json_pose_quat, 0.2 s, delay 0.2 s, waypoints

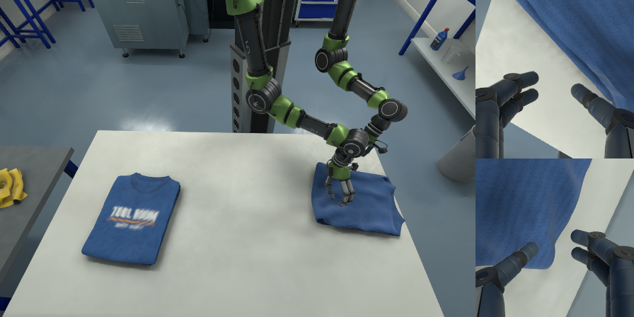R 557 -66 890, 61 -23 -75, 77 -3 64, 38, tips 0 -28 146, 12 27 147, -12 27 147. L 445 153 890, 2 11 -99, -2 -99 -12, 38, tips 0 28 146, 12 -27 146, -12 -27 147. Base. Camera 695 -581 1677, -50 29 -81, 50 87 0
{"right": {"position": [0.557, -0.066, 0.890], "rotation": [0.310, 0.698, 0.624, 0.163], "gripper": 0.038, "thumb": [0.000, -0.028, 0.146], "index": [0.012, 0.027, 0.147], "middle": [-0.012, 0.027, 0.147]}, "left": {"position": [0.445, 0.153, 0.890], "rotation": [0.058, -0.998, 0.011, -0.012], "gripper": 0.038, "thumb": [0.000, 0.028, 0.146], "index": [0.012, -0.027, 0.146], "middle": [-0.012, -0.027, 0.147]}, "base": [0.000, 0.000, 0.000]}

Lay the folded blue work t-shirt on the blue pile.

{"right": {"position": [0.561, -0.077, 0.885], "rotation": [0.281, 0.637, 0.703, 0.142], "thumb": [0.000, -0.028, 0.145]}, "left": {"position": [0.434, 0.127, 0.885], "rotation": [0.052, -0.996, 0.068, -0.014]}, "base": [0.000, 0.000, 0.001]}
